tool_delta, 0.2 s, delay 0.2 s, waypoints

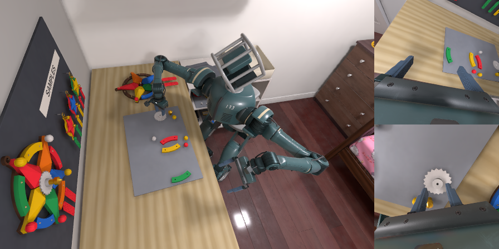R -125 1018 846, 1 100 0, -79 1 61, 44. L 218 864 344, -76 64 -10, -24 -13 96, 110. Base. Camera 1077, 4 81 59, 100 -5 0

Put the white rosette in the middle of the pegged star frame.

R500503531500500500500 L500500500499499500500 B500500500
